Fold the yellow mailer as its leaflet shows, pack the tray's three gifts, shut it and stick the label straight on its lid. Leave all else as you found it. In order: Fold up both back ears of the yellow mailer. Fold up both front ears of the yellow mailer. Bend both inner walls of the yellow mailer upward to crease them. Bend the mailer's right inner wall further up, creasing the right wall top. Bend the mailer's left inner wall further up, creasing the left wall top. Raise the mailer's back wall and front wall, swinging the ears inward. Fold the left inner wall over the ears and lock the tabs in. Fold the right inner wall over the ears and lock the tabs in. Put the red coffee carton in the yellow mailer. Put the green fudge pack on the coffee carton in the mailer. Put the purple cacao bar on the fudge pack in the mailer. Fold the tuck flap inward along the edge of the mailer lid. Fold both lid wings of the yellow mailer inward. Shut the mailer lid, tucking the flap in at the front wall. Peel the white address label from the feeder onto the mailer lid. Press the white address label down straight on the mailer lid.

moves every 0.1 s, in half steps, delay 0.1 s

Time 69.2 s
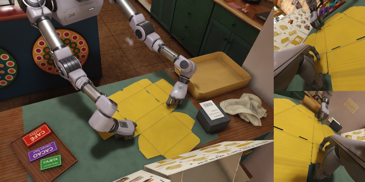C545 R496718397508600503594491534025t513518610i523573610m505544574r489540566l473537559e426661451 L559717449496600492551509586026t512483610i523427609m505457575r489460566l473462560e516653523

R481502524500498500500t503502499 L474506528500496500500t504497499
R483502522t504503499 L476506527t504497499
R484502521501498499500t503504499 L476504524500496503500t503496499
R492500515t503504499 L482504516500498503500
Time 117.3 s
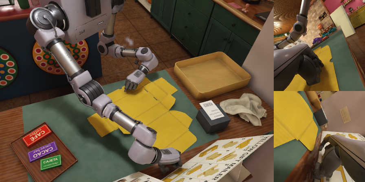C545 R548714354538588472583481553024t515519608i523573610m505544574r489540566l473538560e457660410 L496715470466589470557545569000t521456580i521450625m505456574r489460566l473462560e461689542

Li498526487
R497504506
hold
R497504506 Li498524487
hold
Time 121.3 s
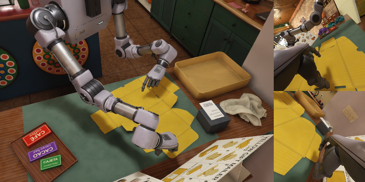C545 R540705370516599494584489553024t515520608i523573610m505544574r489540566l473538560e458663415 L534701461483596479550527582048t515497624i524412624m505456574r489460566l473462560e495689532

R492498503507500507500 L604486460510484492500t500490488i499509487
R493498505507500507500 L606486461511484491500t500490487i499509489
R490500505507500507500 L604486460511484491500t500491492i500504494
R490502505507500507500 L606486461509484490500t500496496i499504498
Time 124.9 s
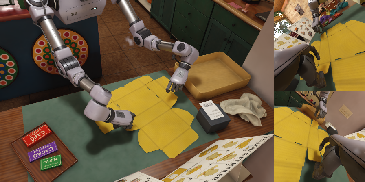C545 R496709403516599505594483530024t515520608i523573610m505544574r489540566l473538560e424666458 L562703456491599487552515584024t516480608i523427610m505456574r489460566l473462560e521663533

R503542506501500496500 L498562490493500505500
R515524513 L484544488496500502500
R526504521 L476514481
R528478520 L476486478
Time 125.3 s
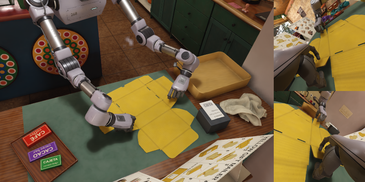C545 R498715406518598506593481530024t515520608i523573610m505544574r489540566l473538560e425666460 L559712453489598484552519583024t516480608i523427610m505456574r489460566l473462560e520663532

R525460517 L479474481
R525456520501500499500 L478472483499500501500
R528460523501500496500 L475474483
R528470523503500494500 L475476483496500502500
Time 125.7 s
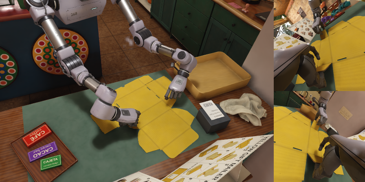C545 R503708409519598506593480530024t515519608i523573610m505544574r489540566l473538560e428666463 L555707450489598483552520583024t516481608i523427610m505456574r489460566l473462560e517664530

R528478523503500494500t500501500 L474480481494500503500
R528486520502500491500 L474486479492500506500
R528490520504500487500 L474492479488500508500
R528494523506500481500 L471496479482500511500
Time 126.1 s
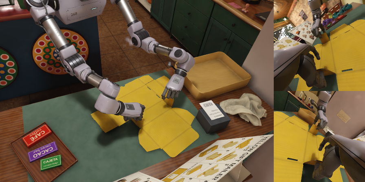C545 R509704414524597507592475530024t515519609i523573610m505544574r489540566l473538560e430667466 L550703445487597479551525582024t516481608i523427610m505456574r489460566l473462560e514666530

R527502524508500480500 L469502480481500512500
R528512526507500477500 L469510477479500514500t500499501
R529518524509500476500t501502500 L469518477479500514500
R525528520507500477500 L472528480481500512500
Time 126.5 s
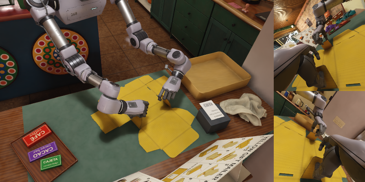C545 R516704419538592512587460528024t515520608i523573610m505544574r489540566l473538560e429669468 L543704440478591466549540577024t516480609i523427610m505456574r489460566l473462560e512668532

R519534518506500481500 L477534484482500511500t500499500
R513534512505500486500 L483532489488500508500
R509528508504500490500 L490528493492500506500
R504516504 L496518496
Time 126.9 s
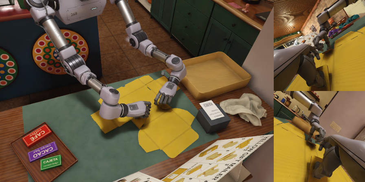C545 R520710422549586516581448526023t516521608i523573610m505544574r489540566l473538560e428669467 L539710437472586456545552573023t515480609i523427610m505456574r489460566l473462560e512668532

R501506501t500499500 Lt500500499
hold
R496496499499500501500t500499499 L502498504501500499500
R478470483496500510500 L521472519508500494500
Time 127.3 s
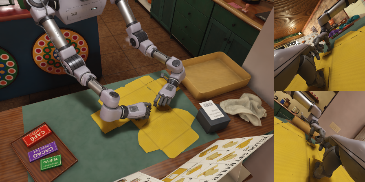C545 R520711423550585516581447526023t516520608i523573610m505544574r489540566l473538560e428669467 L539711437472585455545553572022t515479608i523427610m505456574r489460566l473462560e512668532

R457444467494500519500 L544444535515500489500
R447430454492500520500 L560428541519500488500
R444430454494500519500t500500501 L560430541518500489500
R452448464495500517500 L546448536515500492500
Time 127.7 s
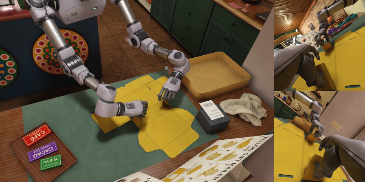C545 R511700415540591512586458528024t516520608i523573610m505544574r489540566l473538560e425669464 L548700444478591465549541577023t515480608i523427610m505456574r489460566l473462560e516667535

R458470478496500516500 L529472537515500492500
R440490497494496519500 L517490559518504489500
R421504515494494522500 L505504580519506488500
R423512525495494520500 L495512580517506491500
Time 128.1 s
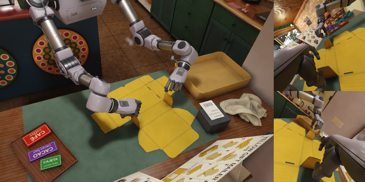C545 R499695412528596509591471531024t516520609i523573610m505544574r489540566l473538560e421671464 L554695455485596476552529580023t515480608i523427610m505456574r489460566l473462560e518669540

R436514528495494514500 L490514567512504492500
R444518541495494512500 L475516563510506492500
R436528561495492512500 L457526577510510492500
R431534575498490511500 L444534585510510495500
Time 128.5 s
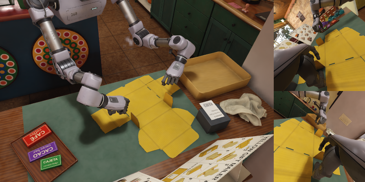C545 R485698419517598506592482535024t516520609i523573610m505544574r489540566l473538560e414679472 L551698470490598485557518580023t515480608i523427610m505456574r489460566l473462560e514676550

R431534575498488511500 L444534585510510495500
R438532568496490510500 L448532577508510494500
R442536566498490509500 L451536574508510494500
R448552563499490507500 L452552567506510497500
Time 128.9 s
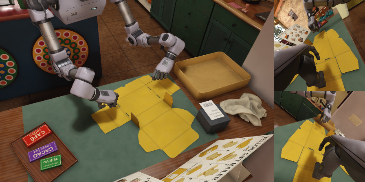C545 R471705434510599504590489542024t516520609i523573610m505544574r489540566l473538560e406686485 L539705487494599491563510577023t515480608i523427610m505456574r489460566l473462560e506684566

R460562553500492503500 L459560551503508500500
R476544532501494501500 L476544529501506501500
hold
R503500497 L501500499
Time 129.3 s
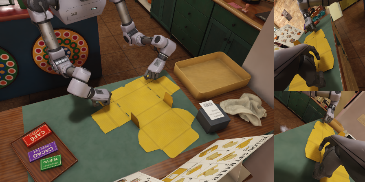C545 R463715443508600504588491547024t516520609i523573610m505544574r489540566l473538560e400689493 L532715497494600494567509574023t515480608i523427610m505456574r489460566l473462560e501686573

L503498497
hold
hold
hold
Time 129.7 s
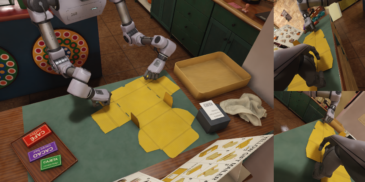C545 R464715443508600505588491547024t516520609i523573610m505544574r489540566l473538560e401689493 L532715497494600494567509574023t515480608i523427610m505456574r489460566l473462560e501686573

L501498499
hold
hold
hold
R504512504 L500514497
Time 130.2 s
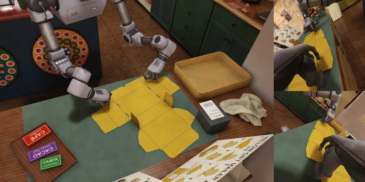C545 R464715443508600504588491547024t516520609i523573610m505544574r489540566l473538560e401689493 L533715497494600494567509574023t515480608i523427610m505456574r489460566l473462560e501686573

R510522509497502500500 L500526497
R512520511 L496520496
R510508509 L494508495
R509502508 L491502492
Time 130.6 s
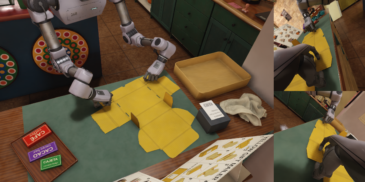C545 R466718445508600503588492546024t516520608i523573610m505544574r489540566l473538560e403689496 L532718496494600494567509574023t515480608i523427610m505456574r489460566l473462560e499687571

R507498507501500499500 L491498492499500501500t500501501
R507488507503500497500 L491488495497500503500
R506476505504500493500 L493476496495500506500
R509460508505500488500 L490462493489500509500t501497499
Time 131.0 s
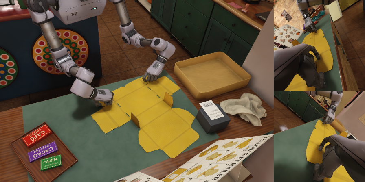C545 R467717446509600504588490546027t515517610i523573610m505544574r489540566l473538560e404689496 L531716495493599493567510574026t515483610i523427610m505456574r489460566l473462560e500687571

R513452512509500484500t501505498 L485452489486500512500
R521450516513500480500 L479450484482500516500t502494498
R525454520513500477500t501507497 L474452479481500518500t502492497
R532464527510500480500t501508498 L465464476482500516500t502491497
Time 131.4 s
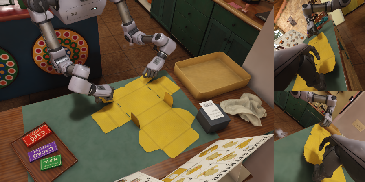C545 R471705448522597511586476545027t515516608i523573610m505544574r489540566l473538560e400689494 L528705492484597482565525571028t515485609i523427610m505456574r489460566l473462560e504685576

R533478530509500484500t501508499 L462478476488500513500t502491498
R524494522t501508499 L472494483492500509500t502492499
Rt501506500 L483506492t502494500
hold
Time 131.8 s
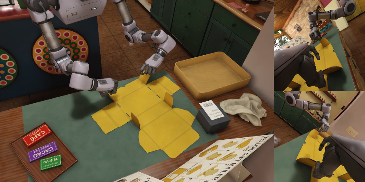C545 R475701451528595514584469544019t516525606i523573610m505544574r489540566l473538560e403689496 L524701488479595476564531570019t516476606i523427610m505456574r489460566l473462560e503686575

Rt500498502 Lt500501502
Rt499495503 Lt500504503
Rt499494505 Lt499506505
R494506503t498492506 L497506503t499507506
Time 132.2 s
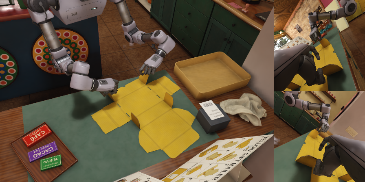C545 R475701451529595514584468544017t517526604i523573610m505544574r489540566l473538560e403689496 L523701488479595476564532570017t517473604i523427610m505456574r489460566l473462560e503686575

R490500499501500501500t498492506 L503502508501500501500t499508506
R478508488499500504500t498492505 L515508516504500498500t499508506
R463532475495500512500t499494504 L533532530510500492500t500507504
R460550472494500513500 L535550530511498491500
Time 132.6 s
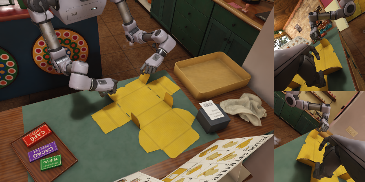C545 R473701449526596513585471544025t515518610i523573610m505544574r489540566l473538560e399689493 L526701490480596478565530570025t515481610i523427610m505456574r489460566l473462560e506685577

R485550492496500510500t500499501 L512550511507498493500
R512532511497500506500t501503498 L487532491504500496500t500497499
R525504517t501504497 L476504481t500496498
R523484516 L478484483t500497498
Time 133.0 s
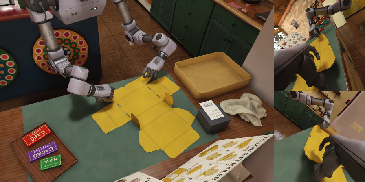C545 R470710449520597511586477545026t515518610i523573610m505544574r489540566l473538560e402689496 L527710492484597483565523572026t516483610i523427610m505456574r489460566l473462560e501686574

R522476515 L479478484
R522478517501500499500 L479480484t500499499
R522482517501500496500 L478482483497500503500t500499499
R525484520502500491500 L475482480492500506500
